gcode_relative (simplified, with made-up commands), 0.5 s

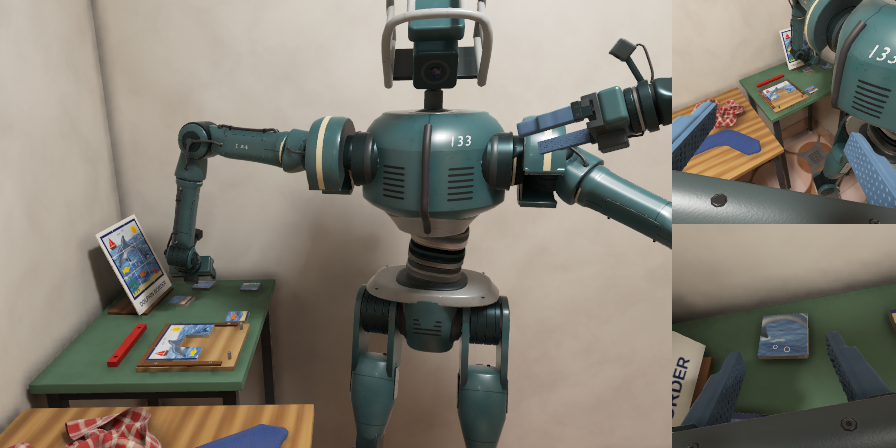R -118 -672 879, -78 -25 -58, -31 95 0, 69. L 309 179 1329, -23 -92 -32, -89 33 -32, 110. Base. Camera 1142 101 1425, -93 -26 -27, -27 96 -3

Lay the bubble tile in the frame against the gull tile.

T1 G91 G1 X-26.2 Y-15.8 Z-10.3 A-0.2 B0.3 C-9.6 S69.1
